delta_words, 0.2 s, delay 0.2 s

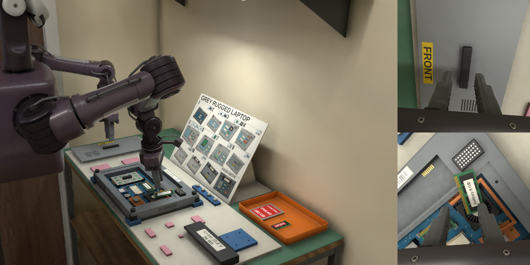R -123 699 1358, 13 99 8, -6 8 -99, 36. L -362 714 1785, 0 100 0, 52 0 -85, 29. Base. Camera 1564, 1 36 93, 100 -1 0

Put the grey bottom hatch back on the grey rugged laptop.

R right 10 up 1 near 14 tipnear 1 ccw 12 tipright 3 B500500500
